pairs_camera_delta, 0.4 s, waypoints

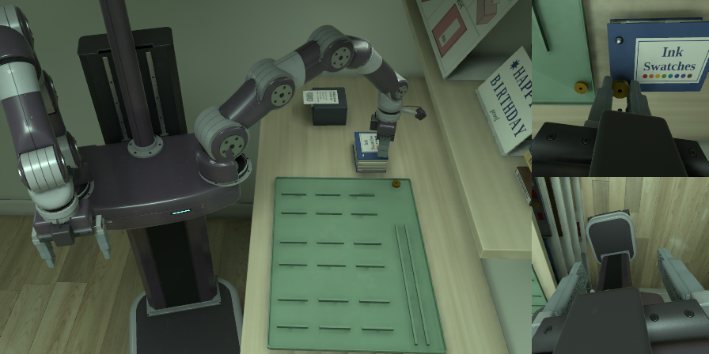R -360 149 1041, 3 73 69, -98 14 -12, 94. L 345 -80 1590, 3 73 69, 23 -67 70, 22. Base. Camera 1122, -3 -73 -69

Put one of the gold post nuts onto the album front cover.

R: position x=+0 y=+0 z=+0 rotation rx=+0.1 ry=+0.0 rz=+0.0 | L: position x=+0 y=+4 z=+4 grip=-9 | base forward=+0 left=+0 turn_left=+0.0
